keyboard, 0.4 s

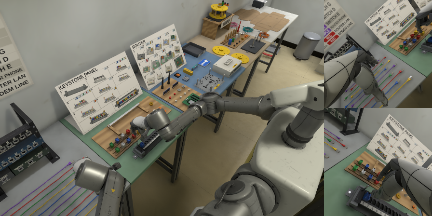R -80 895 689, -3 100 1, -77 -3 64, 18, tips 15 26 134, 16 75 136, 7 46 73, -11 43 67. L -234 803 407, 1 100 0, 62 0 -78, 104, tips 9 10 133, 25 -112 135, 6 -113 135, -11 -113 131. Base. Camera 995, 3 71 71, 100 -5 0

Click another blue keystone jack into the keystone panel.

R> a45 f27 w19 q1 l2 x1 middle 0 1 3 ring 0 0 2
